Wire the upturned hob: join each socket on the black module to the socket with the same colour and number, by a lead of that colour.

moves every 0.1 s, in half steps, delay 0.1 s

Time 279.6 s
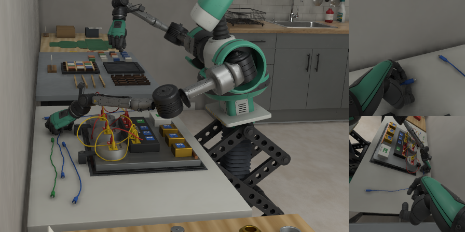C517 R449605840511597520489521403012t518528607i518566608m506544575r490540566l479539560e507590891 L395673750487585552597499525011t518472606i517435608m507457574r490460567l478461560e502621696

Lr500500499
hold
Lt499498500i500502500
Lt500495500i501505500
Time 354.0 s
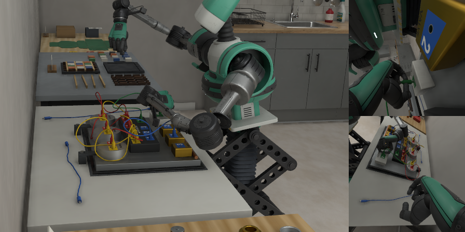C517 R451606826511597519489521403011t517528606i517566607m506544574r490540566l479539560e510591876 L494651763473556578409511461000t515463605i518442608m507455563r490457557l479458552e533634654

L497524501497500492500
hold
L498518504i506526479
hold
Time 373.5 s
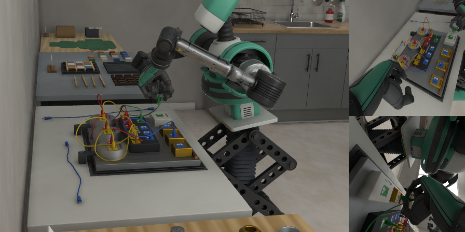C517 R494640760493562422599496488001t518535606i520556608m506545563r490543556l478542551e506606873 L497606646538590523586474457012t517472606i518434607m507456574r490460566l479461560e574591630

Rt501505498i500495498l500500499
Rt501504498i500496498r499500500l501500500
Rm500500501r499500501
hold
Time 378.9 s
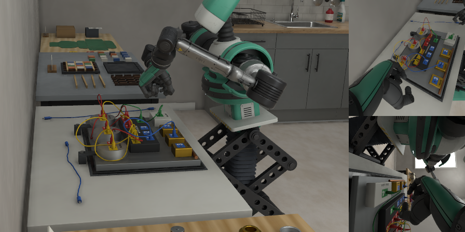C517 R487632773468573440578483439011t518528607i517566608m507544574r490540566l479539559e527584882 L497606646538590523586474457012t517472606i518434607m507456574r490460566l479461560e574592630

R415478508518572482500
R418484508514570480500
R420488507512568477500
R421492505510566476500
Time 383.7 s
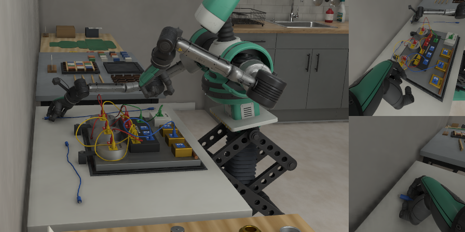C517 R376672785452585478459500591011t518528607i517566607m507544574r490540566l479539559e482635817 L497606647538590523586474457012t517472606i518434607m507456574r490460566l479461560e574591630

hold
hold
hold
R501502503
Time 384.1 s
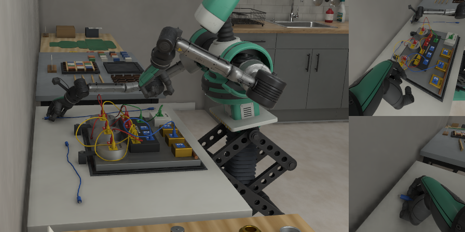C517 R376672785452585478459500591011t517528606i517566607m507544574r490540566l479539559e482635817 L497606647538590523586474457012t517472606i518434607m507456574r490460566l479461560e574591630

Rt500503500i500498500
Rt500505500i500495500
hold
Ri501495500
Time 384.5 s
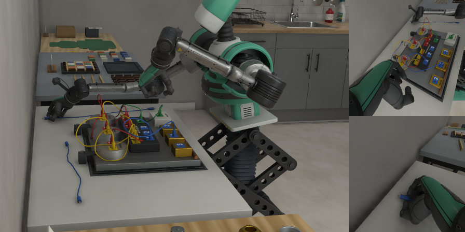C517 R376672785452585478459500591006t518532606i518562608m507544574r490540566l479539559e482635818 L497606647538590523586474457012t517472606i518434607m507456574r490460566l479461560e574591630

Ri501495500
Rt500501500i501495500
Rt500502500i500495500
Ri499500500
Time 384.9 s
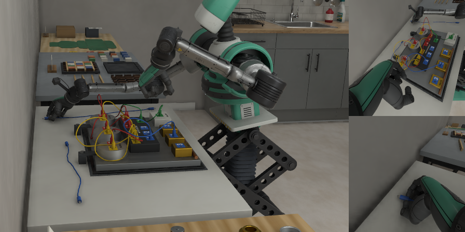C517 R376672785452585478459500591002t518533606i519557608m507544574r490540566l479539559e482635818 L497606647538590523586474457012t517472606i518434607m507456574r490460566l479461560e574591630

Rt500502499i500497499m500500499r500500499
Rt500506497i501494497m500500497r500500497l500500498
Rt501507496i502492496l501500497
Rt500506497i501494497m500500497r500500497
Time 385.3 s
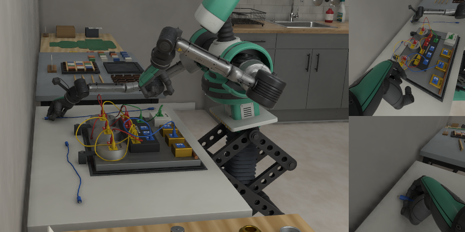C517 R376672785452585478459500591000t518535606i519556608m507544572r490540564l479539558e483635818 L497606647538590523586474457012t517472606i518434607m507456574r490460566l479461560e574591630

Ri501494497m500500497r500500497l501501497
Rm500500497r500500497
Rm500500497r500500497l500500498
R501498498t500503499i500496499m500500497r500500497l500500498
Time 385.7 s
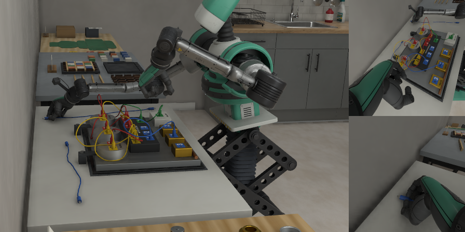C517 R376672785452585478459500591000t518535606i519556608m507544568r490540561l479540555e482635818 L497606647538590523586474457012t517472606i518434607m507456574r490460566l479461560e574591630

R501484498m500500497l500500498
R501464498501498498500i501496498m500500497r500501498l500501498
R505430498502490496500m500501498
R516406495505478494500
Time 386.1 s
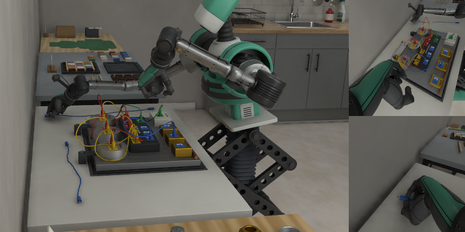C517 R377665785454586477456500590001t517534606i519556608m507544565r491541558l479540553e482634819 L497606646538590523586474457012t517472606i518434607m507456574r490460566l479461560e574591630

R527396491510456489500t501504498r499501499l500501499
R534400486514438482500t501505497i501495497m500500499e493468555
R543408481518426482500t501506497i501494497r499501499e493464555
R554416478522422484500t501507497r500501499e496464547
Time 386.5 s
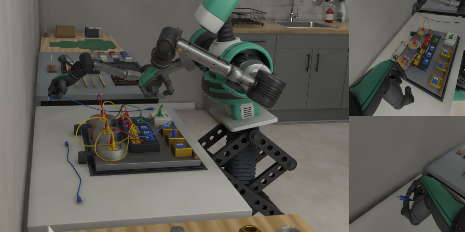C517 R385644782474592471424499565001t518534606i519556608m507545564r490542557l478541552e480628829 L497606647538590523586474457012t517472606i518434607m507456574r490460566l479461560e574591630

R562426475525420486500t501508496i501493496m500500499
R568434472526420489500i501492496r500501499
R575444466526422493500
R579450464528422498500t501509496l500501499
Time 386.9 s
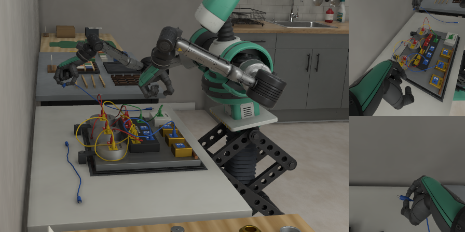C517 R400631776496598481401499513001t518535606i519556608m507545563r490543557l478541552e480622836 L497606647538590523586474457012t517472606i518434607m507456574r490460566l479461560e574591630

R582458463529422501500i502491495
R585464460527422505500
R588468459525420508500
R590474460526420511500
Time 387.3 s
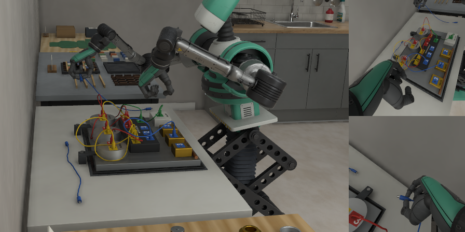C517 R417623769498600500410498457001t518535606i519556608m507545563r490543556l478542551e480619840 L497606647538590523586474457012t517472606i518434607m507456574r490460566l479461560e574591630

R591480458523422516500
R591484457520422519500e503494515
R593488458517422520500
R593492458513422522500
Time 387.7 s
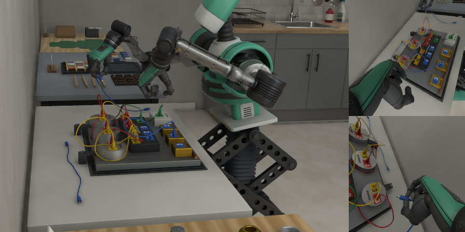C517 R436619761481598510448498415001t518535606i519556608m507545563r490543556l478542551e481618843 L497606647538590523586474457012t517472606i518434607m507456574r490460566l479461560e574591630

R594494456508422524500
R596498457505422525500
R595502459501422525500
R593504458498422526500
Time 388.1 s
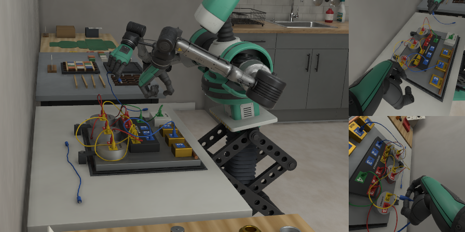C517 R455618751460592497503498400001t518535606i519556608m507545563r490543556l478542551e483620844 L497606647538590523586474457012t517472606i518434607m507456574r490460566l479461560e574591630

R593508458494424526500
R593512458490422524500
R591516457486422522500
R590520456483422520500
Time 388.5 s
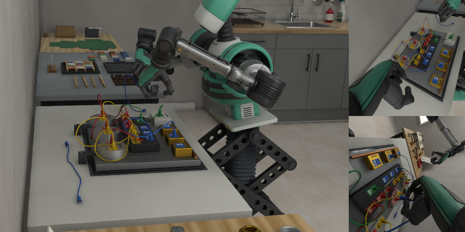C517 R475620742454582466557498418001t518535606i519556608m507545563r490543556l478542551e486626844 L497606647538590523586474457012t517472606i518434607m507456574r490460566l479461560e574591630

R587526457480422517500
R583532457477424515500
R577542454474424511500
R570552455476428508500
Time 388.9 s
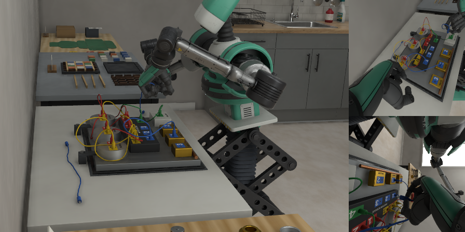C517 R494626731474569432592497462001t518535606i519556608m507545563r490543556l478542551e490635840 L497606647538590523586474457012t517472606i518434607m507456574r490460566l479461560e574591630

R555560458482448504500
R538562465490468502500
R521552477496486500500t501507497i500494497
R509536487497496501500t501506497i500495497
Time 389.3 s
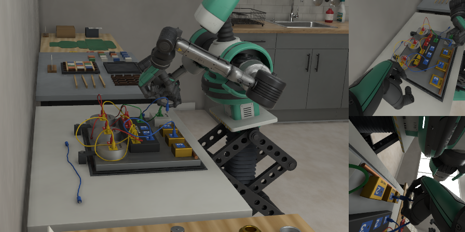C517 R503638723493562422599496489001t518535606i519556608m507545563r490543556l478542551e494643834 L497606646538590523586474457012t517472606i518434607m507456574r490460566l479461560e574591630

R503518495t501505498
Rt501504498i501496498l500499501
Rm500500501
Rr500500501l501499501
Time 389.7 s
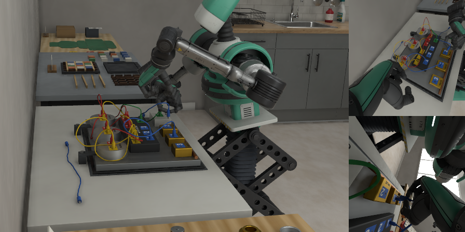C517 R504640723493561421599496489001t518534606i519556608m507545563r490543556l478542551e495644834 L497606647538590523586474457012t517472606i518434607m507456574r490460566l479461560e574591630

hold
R500502500
R502520501493500496500
R502536501488500494500
R504536502488502494500
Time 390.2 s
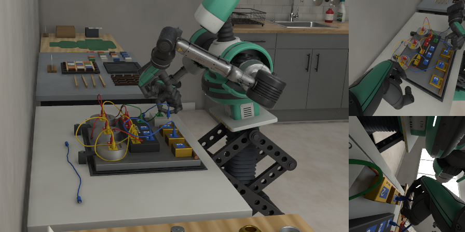C517 R504643722494559419599494489001t518534606i519556608m507545564r490543557l479541552e499646836 L497606646538590523586474457012t517472606i518434607m507456574r490460566l479461560e574591630

R502528501490502497500
R502520501
R500514500
R500512500
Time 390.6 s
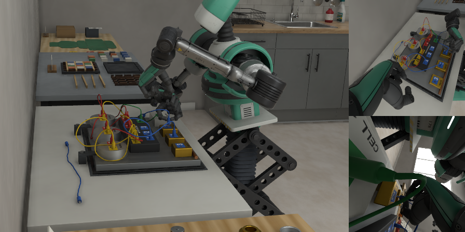C517 R504648722495554416599492489001t518534606i519556608m507545564r490543557l479541552e503648839 L497606647538590523586474457012t517472606i518434607m507456574r490460566l479461560e574591630

R500508500
hold
Rt501506498i501494497r500500499
Rm500500499
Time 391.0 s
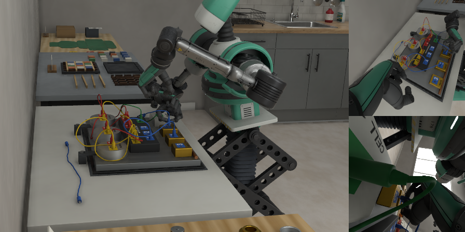C517 R504649722495554416599492489001t518534606i519556608m507545564r490543557l479541552e503648839 L497606647538590523586474457012t517472606i518434607m507456574r490460566l479461560e574591630

Rt501507497i501493496l500501499
R499504502t502509496i502492495
R498504504i502491495
R497504505
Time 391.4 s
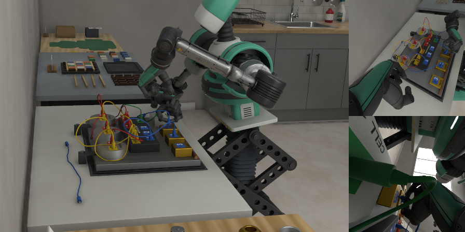C517 R504649723495554416599492489001t517535606i519556608m507545563r490543556l478542551e503648839 L497606647538590523586474457012t517472606i518434607m507456574r490460566l479461560e574591630

R497504505
R495502506
R495502506
R496502504
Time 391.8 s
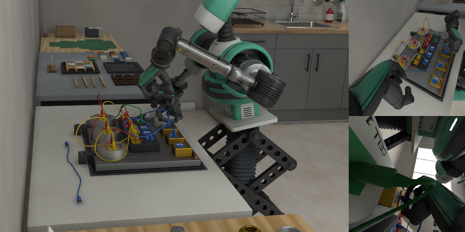C517 R504650724495554416599492489001t517535606i520556609m507545563r490543556l478542551e503648840 L497606647538590523586474457012t517472606i518434607m507456574r490460566l479461560e574591630

R498500504t502508497r500501499
R498500504t502509496
hold
Rt502508496
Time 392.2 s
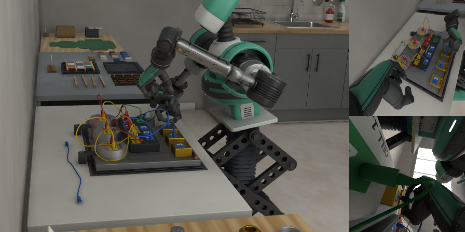C517 R503650724495555416599492489000t517535606i520556609m507545563r490543556l478542551e503648840 L497606647538590523586474457012t517472606i518434607m507456574r490460566l479461560e574591630

hold
hold
R500506500503500495500t503515492i502484489m500500501r500499501l500499501
R501512498505500491500t505524484i504477481
R501518498505498489500t506527481i505475478
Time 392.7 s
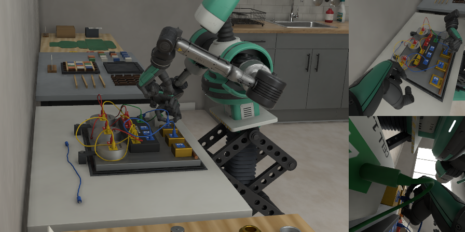C517 R503650724496555417599489488000t517535606i519556609m507545563r490543556l478542551e503648840 L497606647538590523586474457012t517472606i518434607m507456574r490460566l479461560e574591630

R501520498505498489500
R501520498505500489500t506527481m500500499r499501499l500501499
R503524499505500491500i507474478
R502522501504500493500t506527481
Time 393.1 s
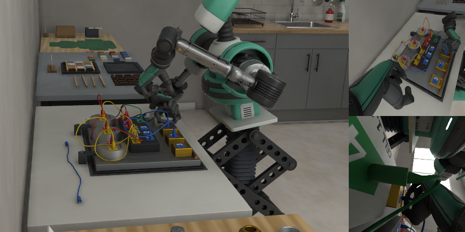C517 R503652724500558418598483488000t516536606i518557608m507545563r490543556l478542551e503649839 L497606647538590523586474457012t517472606i518434607m507456574r490460566l479461560e574591630

hold
hold
R504518502
hold
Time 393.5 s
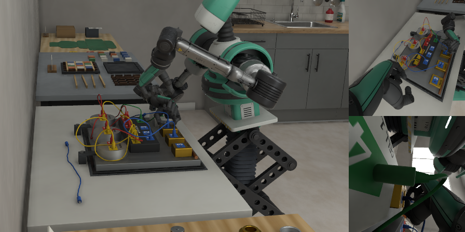C517 R503653724501558419597481488000t515536605i518557609m507545563r489543556l478542551e504649838 L497606647538590523586474457012t517472606i518434607m507456574r490460566l479461560e574591630

R502508501
R500496500i507473478
R498494499t506519488i505480485m500500502r500499502l501499502
Rt504505496i501495494m500499507r500499504l501499503
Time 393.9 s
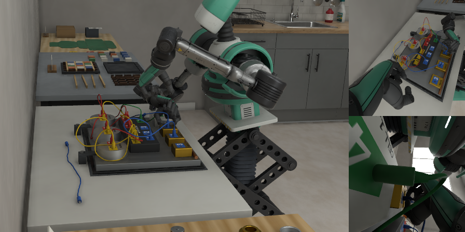C517 R503653724502559420597481488000t515537606i518557609m507545563r489543556l478542551e503649838 L497606646538590523586474457012t517472606i518434607m507456574r490460566l479461560e574591630

Rt502493500i499507498r501496507l501497507
Rt502491501i499509499m500499505r500498508l500499504
Rt502490502i499510500
Rt500496501i499505501m499500505l500500502
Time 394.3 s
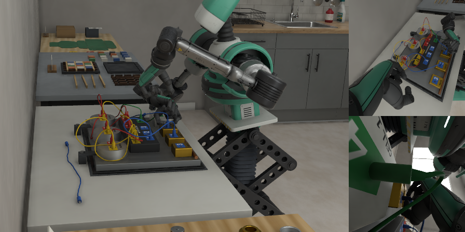C517 R503653724502559419597481488008t517530606i518564607m507543570r490540564l478540557e503649838 L497606647538590523586474457012t517472606i518434607m507456574r490460566l479461560e574591630

Ri500501500
R502498501
R503492508t500501500l501500501
R503482520i500499500l501500501
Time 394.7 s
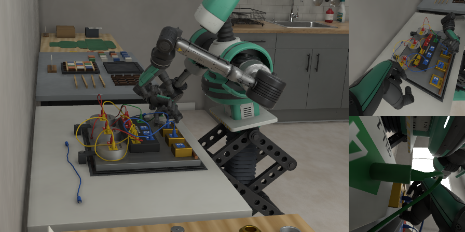C517 R503652724502559419597481488012t517528607i517567608m506543574r490540566l478540558e503649839 L497606647538590523586474457012t517472606i518434607m507456574r490460566l479461560e574591630

R505468534
R507452544502500501500
R507436544512498499500
R503424538522498500500
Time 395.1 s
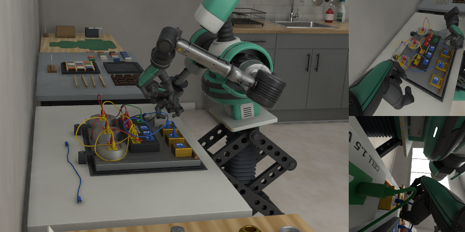C517 R504644732502560420597481488011t518528607i517566608m506543574r490540566l479540559e502644844 L497606647538590523586474457012t517472606i518434607m507456574r490460566l479461560e574591630

R494416533532498498500e433446486
R487416538539496498500
R474426561546496498500
R462442584548498498500
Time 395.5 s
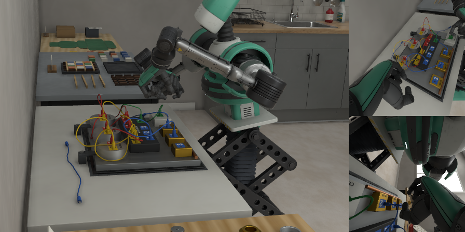C517 R502628741503578438598484486011t518528607i517566608m506543574r490540566l479540559e488631841 L497606646538590523586474457012t517472606i518434607m507456574r490460566l479461560e574591630

R454462600551500497500
R449480609554500496500
R447496612556500495500e494440535
R448510611556500495500e501424550
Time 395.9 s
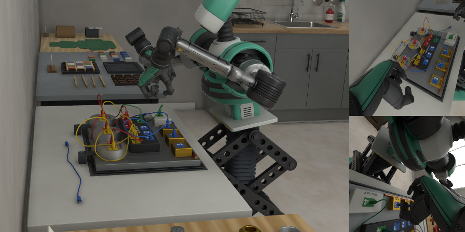C517 R492621764505596471598489481011t518528607i517566608m506543574r490540566l479540559e484619847 L497606647538590523586474457012t517472606i518434607m507456574r490460566l479461560e574591630

R449526609556500495500e508418556
R450540607555502494500e512426547
R453556597553502493500e512442533
R459570585550502494500e508446520
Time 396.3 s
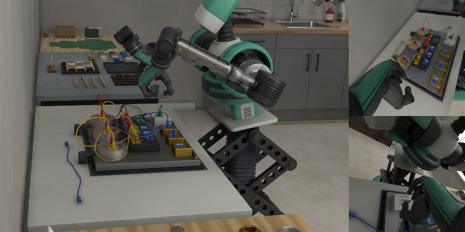C517 R482628788509599510597494477011t518528607i517566608m506543574r490540566l479540559e486603857 L497606647538590523586474457012t517472606i518434607m507456574r490460566l479461560e574591630

R466590570550504494500e499458506
R473606558550504494500e487480487
R481606537540504496500e480494477
R489594521525502499500e484504478
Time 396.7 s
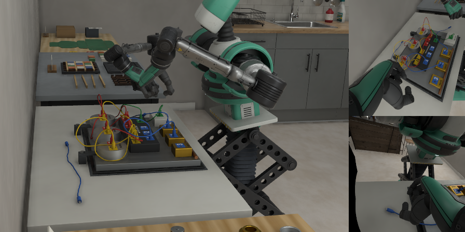C517 R475647803514588545596498473011t518528607i517566608m506543574r490540566l479540559e484598855 L497606647538590523586474457012t517472606i518434607m507456574r490460566l479461560e574591630

R497572510512500499500e489512486
R500548504
R500524500
hold
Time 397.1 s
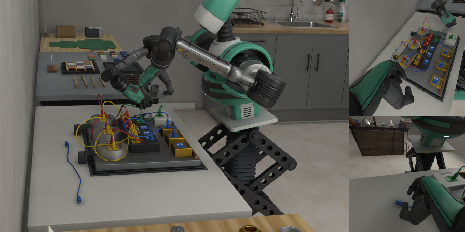C517 R474660806516584552596499472011t518528607i517566608m506543574r490540566l479540559e483600853 L497606647538590523586474457012t517472606i518434607m507456574r490460566l479461560e574591630

hold
hold
Rt500498500i500501500
R501502503
R504502506
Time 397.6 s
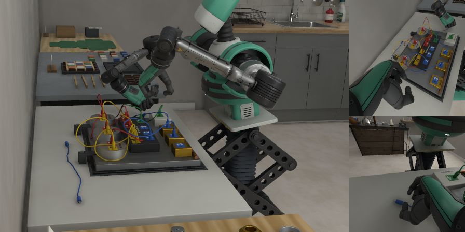C517 R474661806515584551596500472013t518527607i518567608m506543574r490540566l479540559e483600853 L497606647538590523586474457012t517472606i518434607m507456574r490460566l479461560e574591630

R504504509
R504504509499498502500
R504504509
R504502506
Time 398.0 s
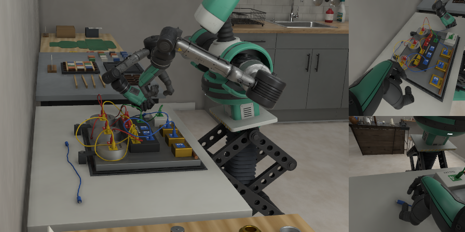C517 R475661808514585551596500473014t518527607i518567608m506543574r490540566l479540559e484600855 L497606647538590523586474457012t517472606i518434607m507456574r490460566l479461560e574591630

R504502506
R504504509
R504504509500498500500
R503504508
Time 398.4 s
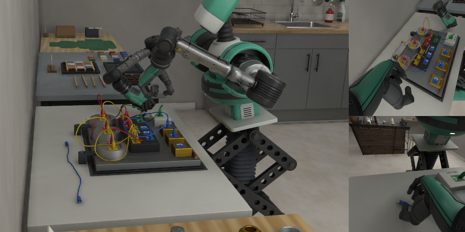C517 R476662809514585551596500474014t518527607i518567608m506543574r490540566l479540559e485601856 L497606647538590523586474457012t517472606i518434607m507456574r490460566l479461560e574591630

R502504505
R501508503
R502510501
R500510500
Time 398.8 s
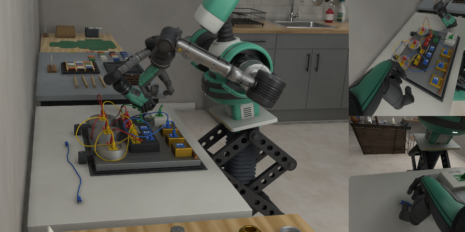C517 R476664810514585551597500474014t518527607i518567608m506543574r490540566l479540559e485601856 L497606647538590523586474457012t517472606i518434607m507456574r490460566l479461560e574591630

R500508500
R500508500
R500510500
R500510500
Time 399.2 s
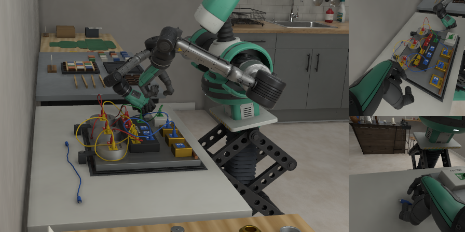C517 R476666810514585551596500474014t518527607i518567608m506543574r490540566l479540559e485602856 L497606647538590523586474457012t517472606i518434607m507456574r490460566l479461560e574591630

R500510500
R500508500
R500508500
R500510500
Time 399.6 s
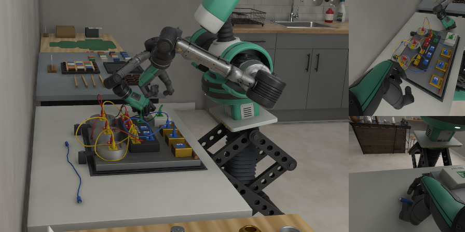C517 R476668810514585551597500474014t518527607i518567608m506543574r490540566l479540559e485603855 L497606647538590523586474457012t517472606i518434607m507456574r490460566l479461560e574591630

R500510500
R500510500
R500510500
R502510501499500502500
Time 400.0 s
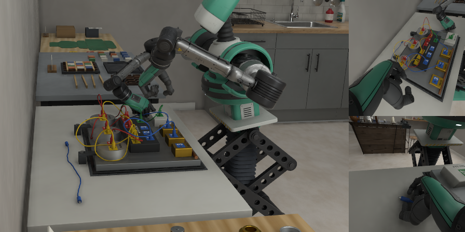C517 R476670810514585551597500474014t518527607i518567608m506543574r490540566l479540559e485604855 L497606647538590523586474457012t517472606i518434607m507456574r490460566l479461560e574591630

R500510500
R500510500
R500510500
R500498500
